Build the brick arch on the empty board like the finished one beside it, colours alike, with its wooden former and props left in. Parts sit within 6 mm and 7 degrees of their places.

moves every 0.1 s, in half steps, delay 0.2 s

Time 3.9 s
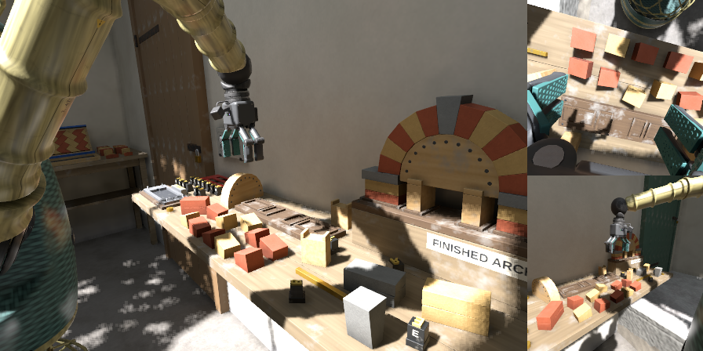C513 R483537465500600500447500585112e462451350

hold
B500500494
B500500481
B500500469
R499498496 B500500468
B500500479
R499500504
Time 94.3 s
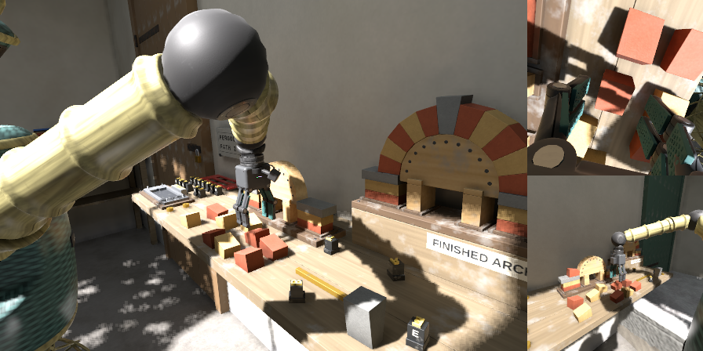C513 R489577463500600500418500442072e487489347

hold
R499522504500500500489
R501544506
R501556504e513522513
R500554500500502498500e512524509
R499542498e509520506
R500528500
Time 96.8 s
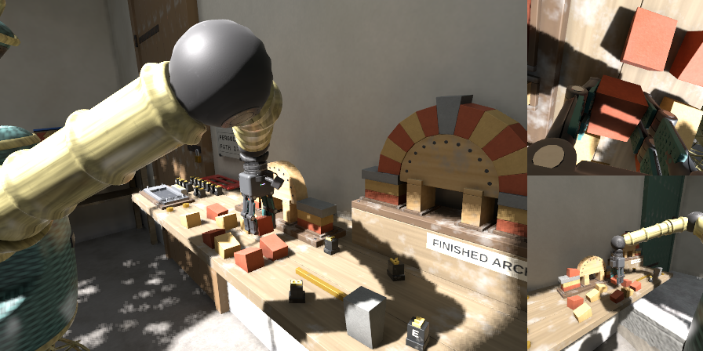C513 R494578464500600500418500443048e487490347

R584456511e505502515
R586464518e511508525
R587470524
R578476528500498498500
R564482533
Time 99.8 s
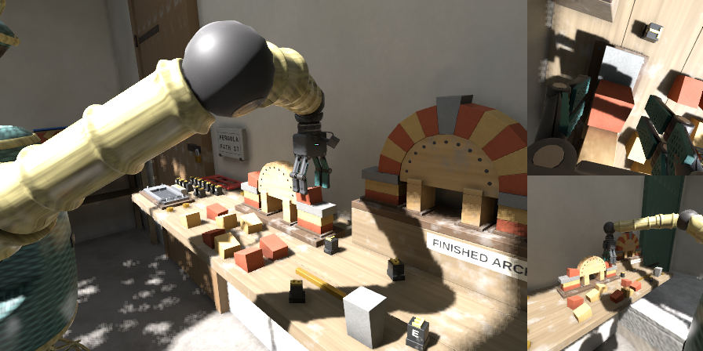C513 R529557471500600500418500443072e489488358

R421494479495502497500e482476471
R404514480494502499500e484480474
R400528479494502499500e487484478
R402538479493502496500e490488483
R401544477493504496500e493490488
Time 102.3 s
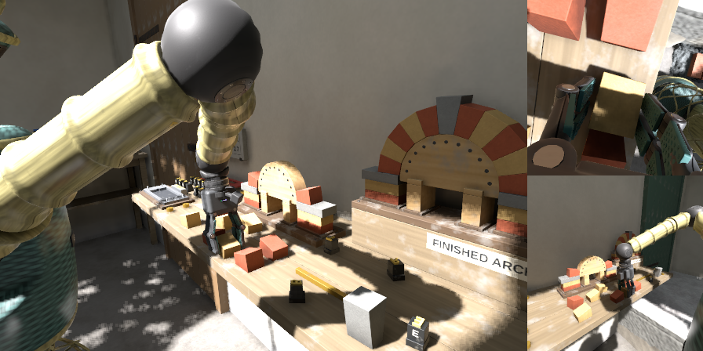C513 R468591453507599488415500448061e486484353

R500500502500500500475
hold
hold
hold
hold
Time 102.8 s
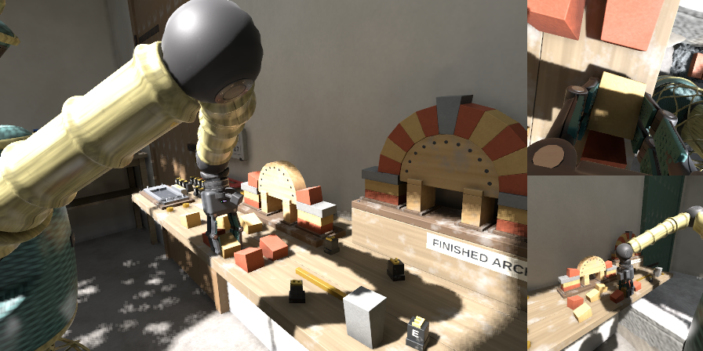C513 R468591453507599488415500448048e486484353

hold
R500480500
R499456504
R500430516e485474494
R502418533500498500500e486474507
R509422558503498503500
R511432578507498506500
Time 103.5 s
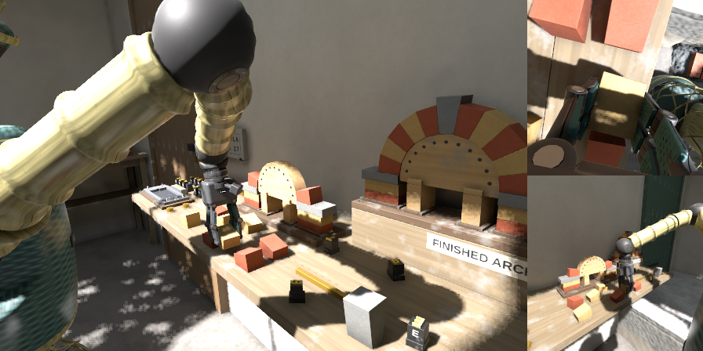C513 R469580456507599488415500447048e483479352

R512448591509498506500e503492556
R512458599511498505500e508500563
R513466602511498505500e507502567
R513470602511498507500e506504569
R513472602511498507500e506508569
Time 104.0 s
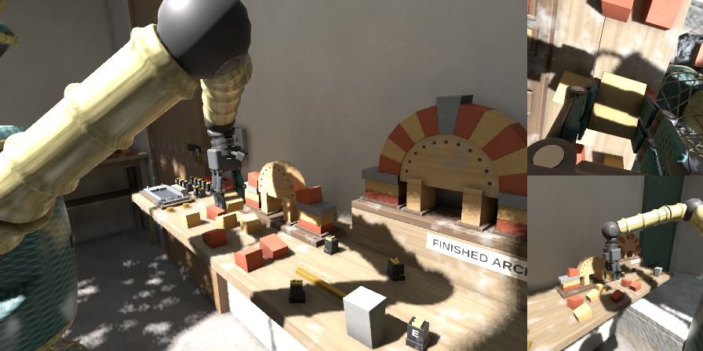C513 R472565479503600495416500446048e483477368

R515472602511498505500e504510571
R518472601511498505500e504512571
R520470601511498505500e502514570
R526470599511498505500e503518568
R533472596511498505500
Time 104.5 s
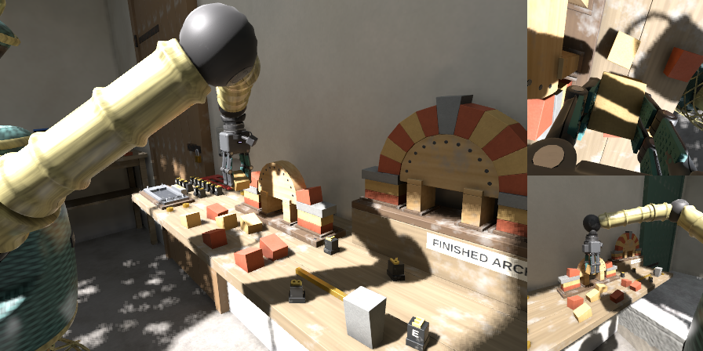C513 R476557506496600504417499444048e485479388

R543478582509498504500
R551486565507498504500
R546496539e505524530
R537506519e507520516
R521504505
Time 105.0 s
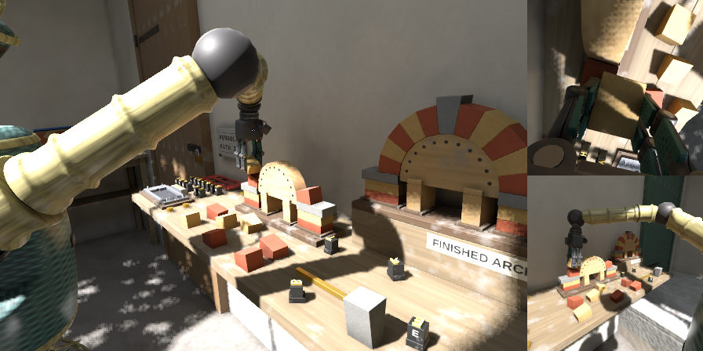C513 R487551528491599511418499442048e485485403

R506500499
hold
hold
R501510496
R502520492
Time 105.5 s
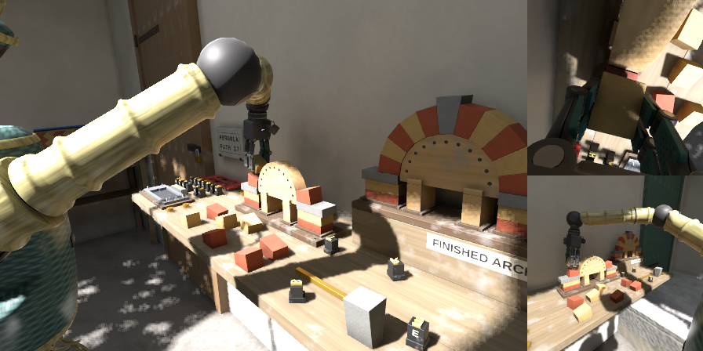C513 R490552530492599511418500442048e485486404

R504522493
R505516495
R502508499
R500504500500500500514
hold
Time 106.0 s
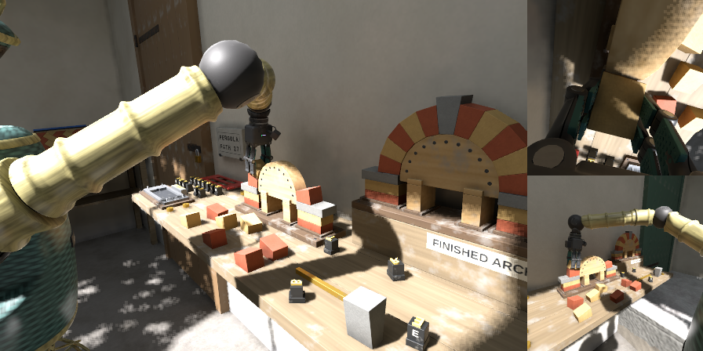C513 R491557528491599511418500442048e487488402

hold
hold
hold
hold
R495482503
R490464508e493488504
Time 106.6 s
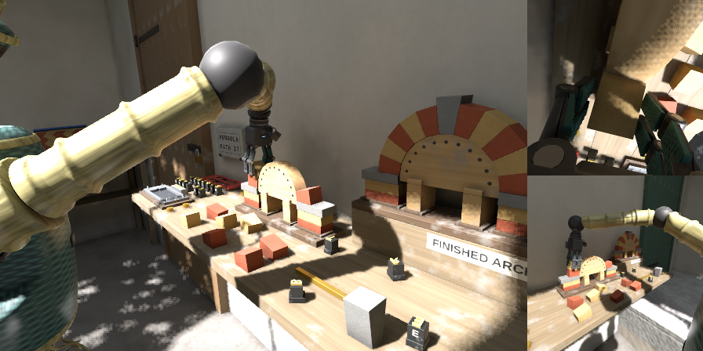C513 R491557528491599511418500442062e487488402

R483448504e490482500
R477446495500502500510e488474491
R463454473e490470471
R450470451e495472450
R443500435e500480436
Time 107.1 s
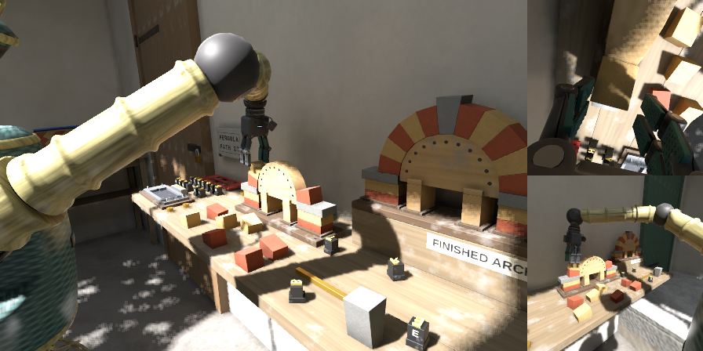C513 R487546528492599512418500443066e484482400

R443526429e505490433
R448552432e510504441
R454568440e512512449
R463580448e515520462
R468586453e515524471
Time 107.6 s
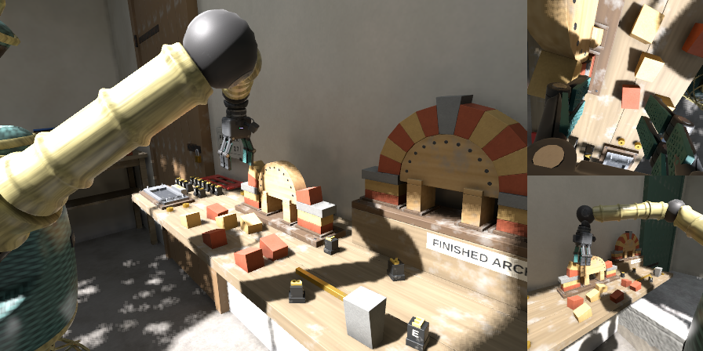C513 R472552511492599512418501443072e485480384

R474582461e515524479
R481574467e514524485
R487556476e511518490
R491536484e506512493
R496516493
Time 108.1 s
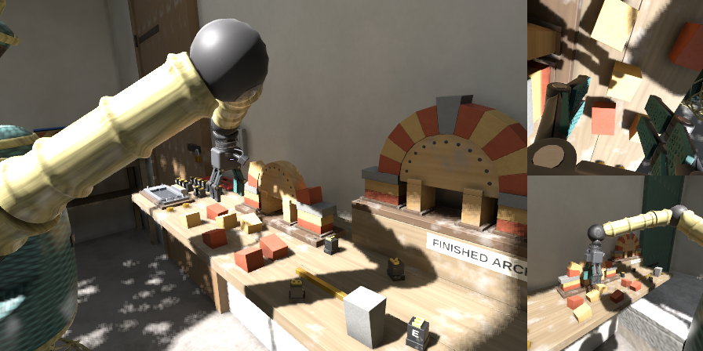C513 R465573499492599512418500443072e489486378

hold
hold
R500522502500498500489
R497544503500496500500
R497556503e510526517
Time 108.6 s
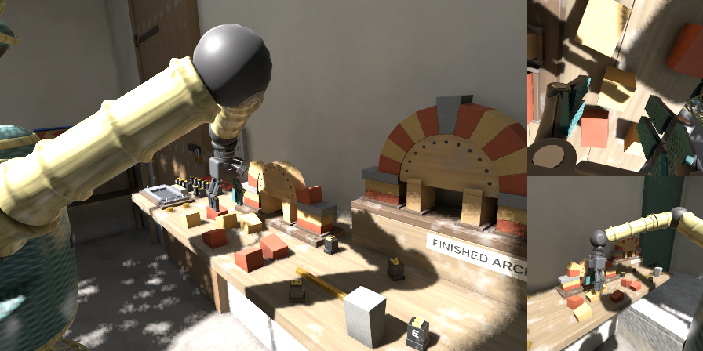C513 R465577498492599512418500443072e490487378

R497554503e511526515
R498542501e507518512
R498528501e506512510
R498514501
hold
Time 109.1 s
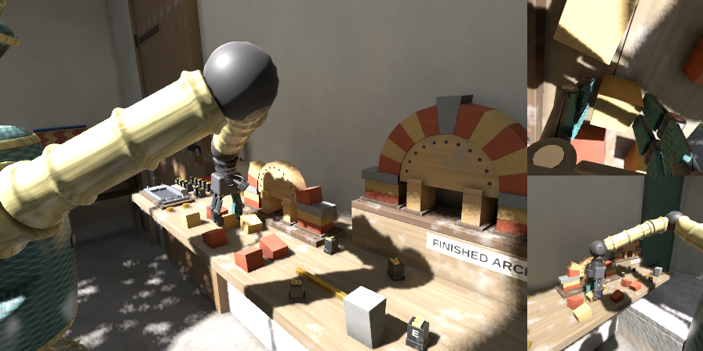C513 R464590499491599511419500442061e492493382

hold
R500498500500498500475
hold
hold
hold
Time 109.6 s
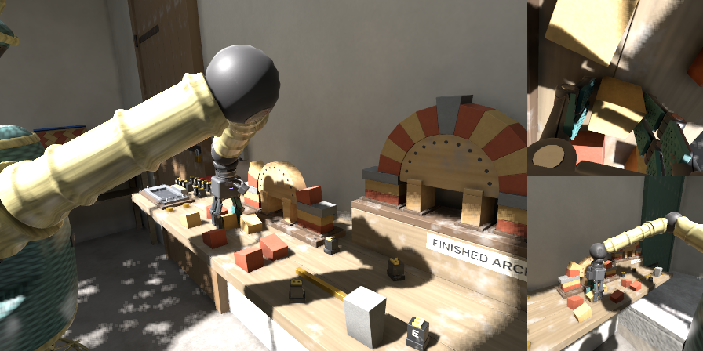C513 R464591499491599512419500441051e492493382

hold
hold
R500480500
R502456499
R513432487499502498500e488472473
R527418471497502497500e485470458
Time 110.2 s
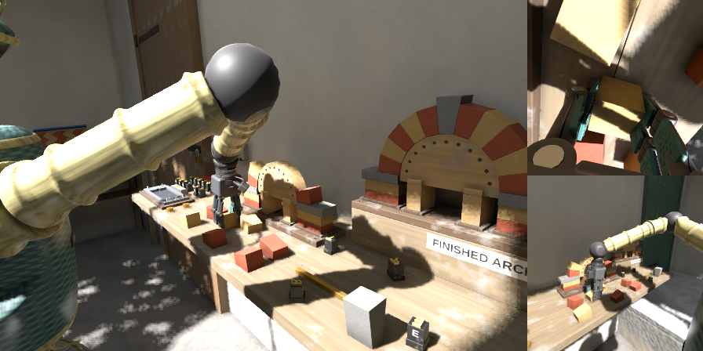C513 R464587499491599512419500441048e491491381

R549420456493500496500e486472447
R566428447489500493500e486474447
R574440445490500491500e487478450
R579448444490500491500e488482454
R583450445488500491500e489484460
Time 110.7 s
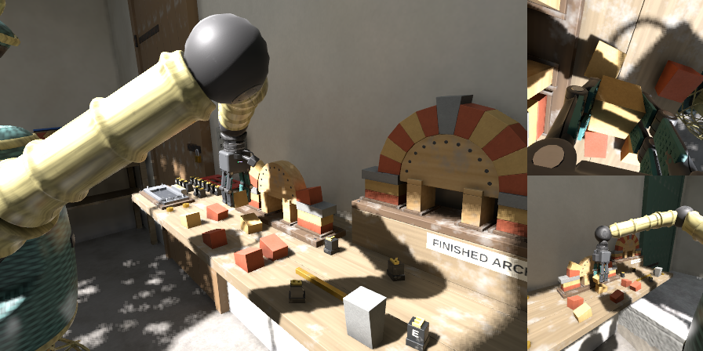C513 R478568487496600505419500441048e488484367

R588452447488502491500e488486464
R593456454488502491500e489488477
R596458459488500491500e493490488
R602462468488500491500e496492501
R601468480490500491500e498494516
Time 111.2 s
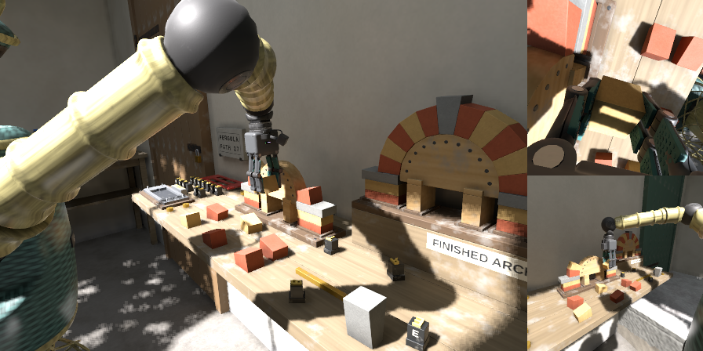C513 R503555473503600495419500442048e485481358

R596482502491500494500e504500534
R583492521493500494500e509506549
R559504530
R532510528
R512506517
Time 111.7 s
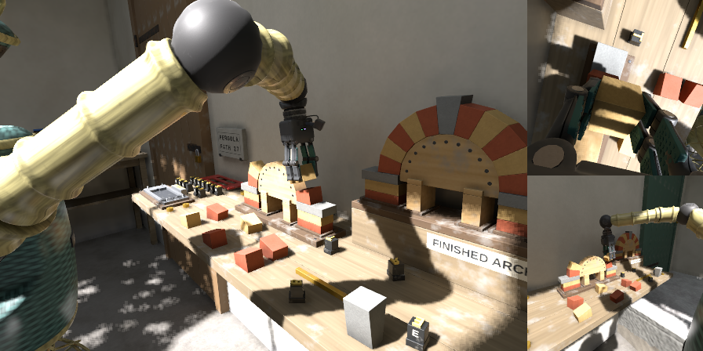C513 R526551475507599488419499442048e486482367

hold
hold
hold
R498510501
R497520505500502500500
R497522505
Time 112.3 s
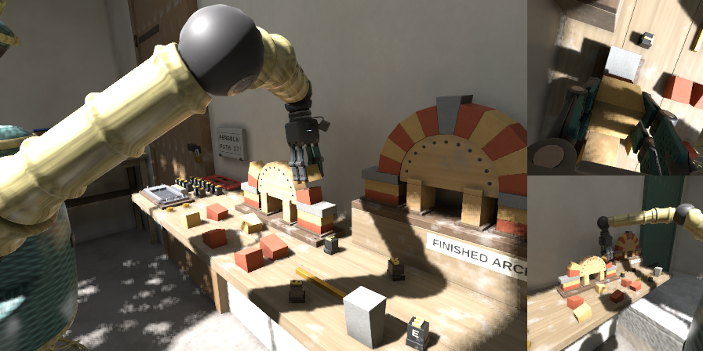C513 R527552477508599488419500442048e487482370

R497516505
R495508503
R498504501502500500514
hold
R500500502500500500500
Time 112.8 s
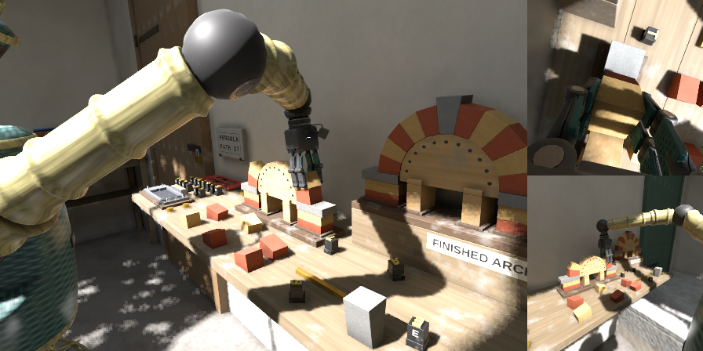C513 R527557478508599488418500443048e488484370

hold
hold
hold
hold
R503480495e500500492
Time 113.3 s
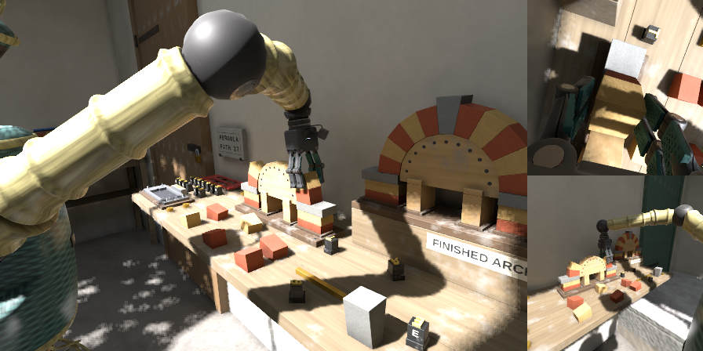C513 R527558478508599489418500443062e488484371

R505458489500500500510e495492487
R497434485e487476487
R483424484498500500500e481468485
R466434480497500497500e478466480
R451462474495500497500e480472473
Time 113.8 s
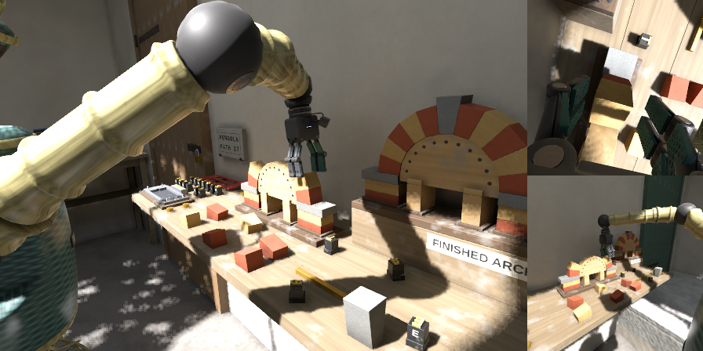C513 R526545475508599488418500443072e485479367

R439500463495500497500e486482464
R432534456493502496500e492492457
R433562452493502496500e495502458
R441576451493500496500e500510463
R450586451493500496500e503516468
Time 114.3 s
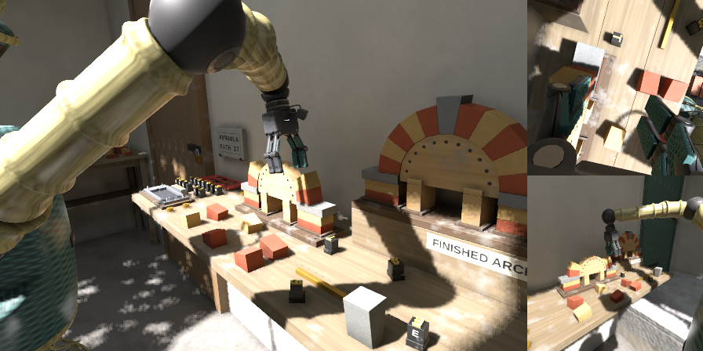C513 R510548465513598483418501443072e481475357

R455586455492502498500e506518475
R461584456494502499500e508520481
R470576460495500497500e508518483
R481558469e507516487
R490538479e506516491
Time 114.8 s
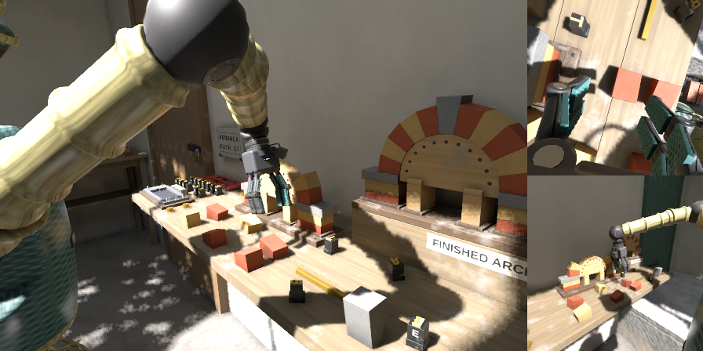C513 R498570452516596478418501443072e483480350

R496518489
hold
hold
hold
hold
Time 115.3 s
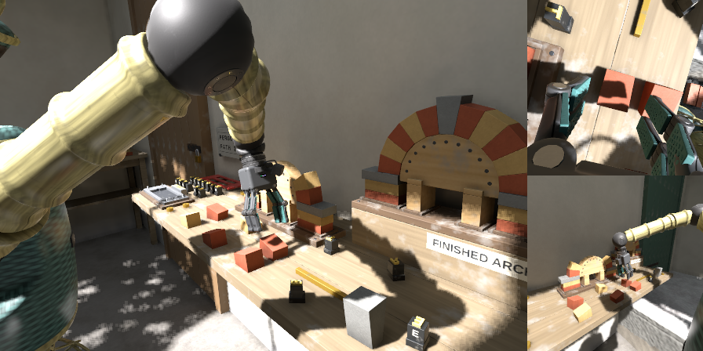C513 R497576449516596477418500443072e484482348

hold
R501520496498500500489
R502544492
R504556493e515526506
R504554493500498500500e516528502
R503542495
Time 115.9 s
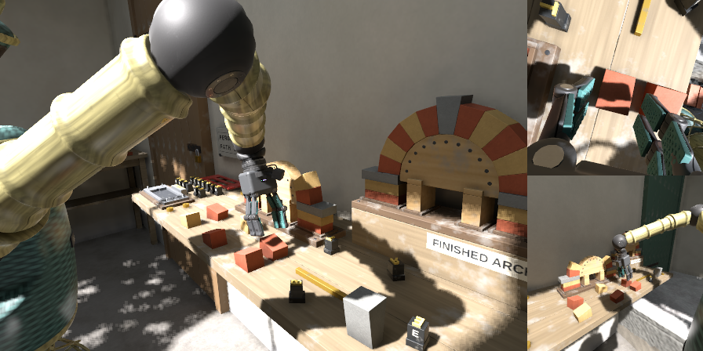C513 R498582448516596476418500443061e485485349

R500526498
R498512500
hold
hold
R500500500500500500475
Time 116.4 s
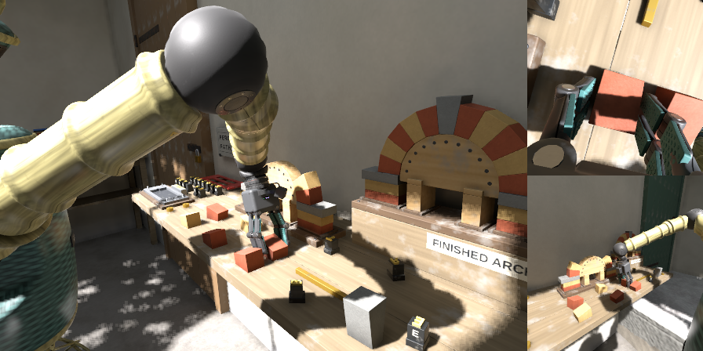C513 R498590447516596476418500443061e487488350

hold
hold
hold
hold
hold
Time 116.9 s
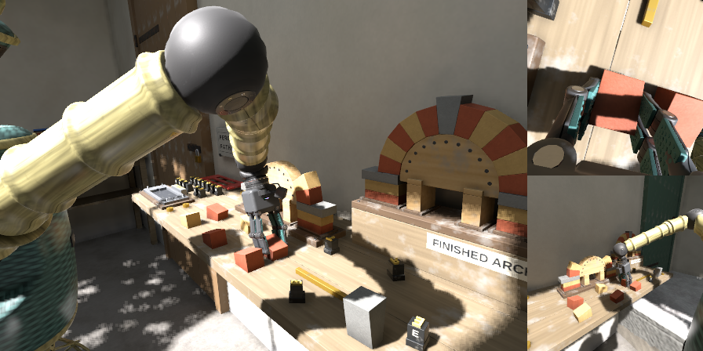C513 R498590447516596476418500443048e487488350

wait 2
R500478502
R499456506e489484493
R493430523e487474503
R487416540501500502500e485466519
R482412561507500506500e487466528
R479420573512500509500e493478531
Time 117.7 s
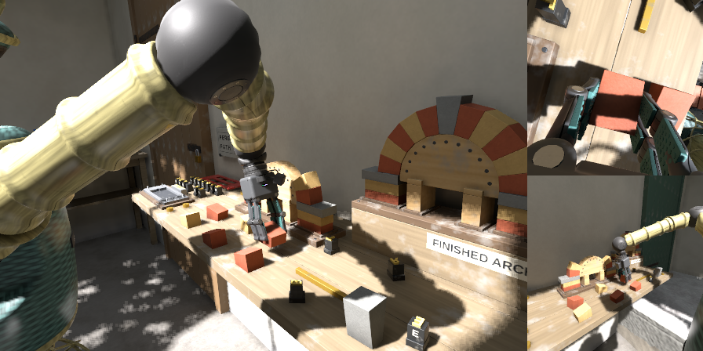C513 R497577451516596477418500443048e484482351

R479428581518500512500e498486528
R478432585522500513500e500494527
R477436589523500516500e504500528
R479440592525500516500e507504532
R483444592525500516500e508506535
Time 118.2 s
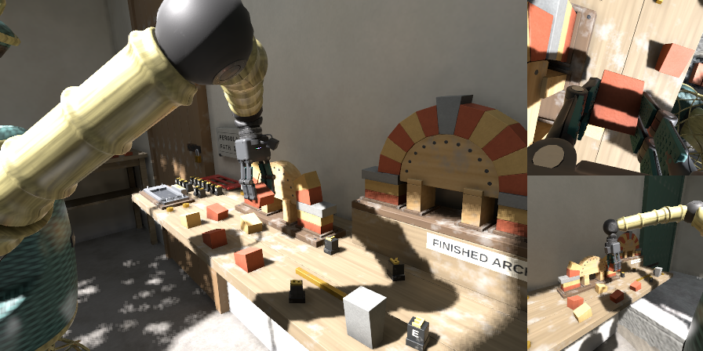C513 R491557473504600493418499443048e484479359

R484446595525500516500e509510541
R488448598525500516500e510514545
R493452601523500516500e513516550
R503460601522500513500e513518560
R511470603518500510500e508518570
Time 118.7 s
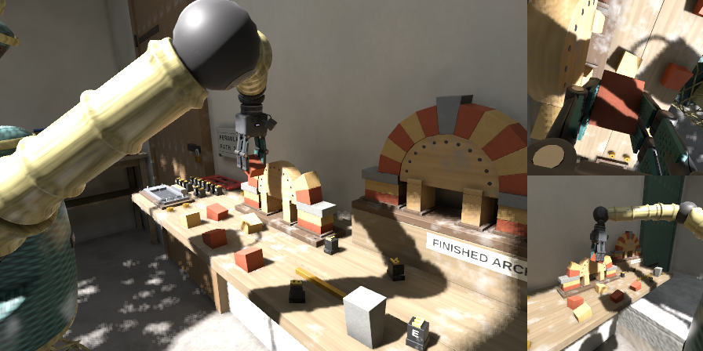C513 R487543499489598514418499442048e486481372

R523492594511502507500e507520576
R531512579e506520573
R528522556
R521522534
R513512513
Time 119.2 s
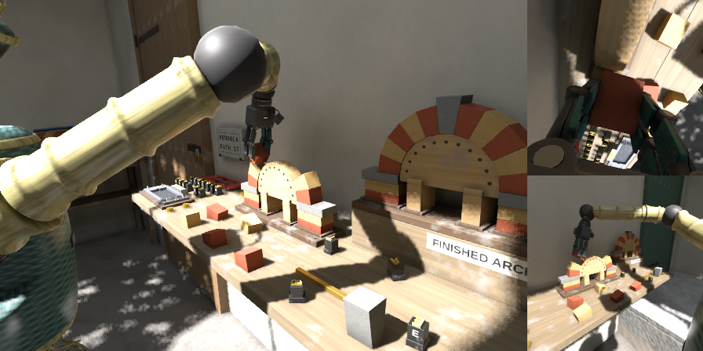C513 R493541522483596522418499443048e488486390

hold
hold
hold
R498510500
R499520498502498500500
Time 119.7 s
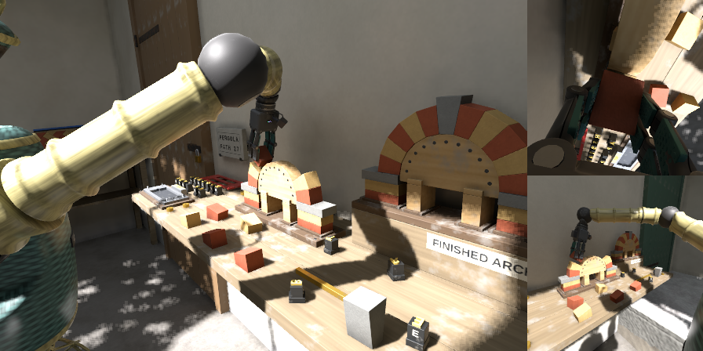C513 R495543524484596523418500443048e488487392

R500522498
R500516498
R500510500
R498504500498500500514
R500500500
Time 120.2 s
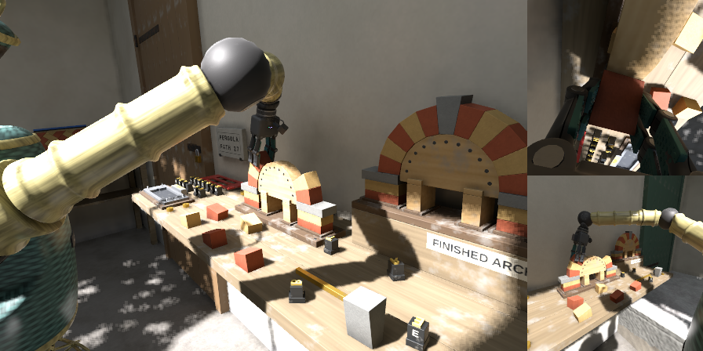C513 R495548524484596523418500442048e489489391

hold
hold
hold
hold
R498480501
R494458501e494488499
